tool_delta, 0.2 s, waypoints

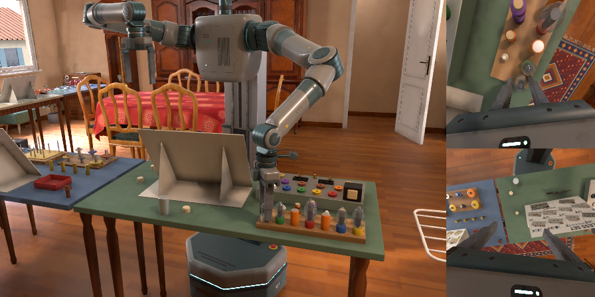R -337 159 1480, 0 100 0, 81 0 -58, 128. L 127 551 1068, 0 100 0, 18 0 -98, 42. Base. Camera 1394, -1 29 96, 100 2 0

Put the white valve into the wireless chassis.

R500500500 L500500501500500500466 B500500500
